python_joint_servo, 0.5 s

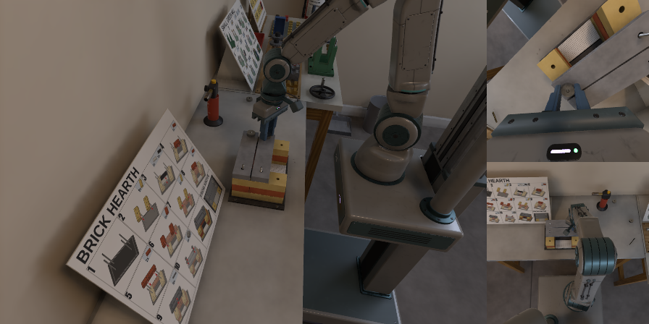R joints 18 10 20 130 -6 41 -140, 416 5 118, 0 -1 -100, 54 84 -1, 25. Torso joints 513. Base. Camera 397 753 683, 8 -73 -68, -98 -17 6
arm.servo_j([0.306, 0.174, 0.350, 2.268, -0.101, 0.712, -2.450])
arm.gripper.move(0.025)
torso.move(0.513)
base.move(0.000, 0.000, 0.000)

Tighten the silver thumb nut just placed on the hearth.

arm.servo_j([0.213, 0.169, 0.251, 2.269, -0.071, 0.709, -1.757])
arm.gripper.move(0.016)
